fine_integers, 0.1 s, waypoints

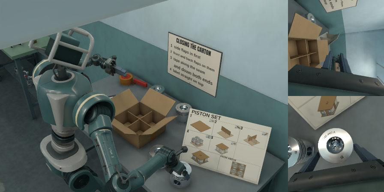R 342 -446 85, 44 3 -90, 8 -100 1, 110. L 474 149 347, 33 -92 -19, -27 -29 92, 22. Base. Camera -421 -1113 1228, 53 64 -56, 76 -65 -2
34175,-44636,8544,-30466,-1242,-7105,10960,47365,14928,34668,17953,-148,5094,2224,0,0,0

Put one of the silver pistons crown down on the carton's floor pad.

36423,-44390,5712,-30470,-1255,-7113,10960,47377,14929,34674,17949,-158,5105,2224,-14,7,0
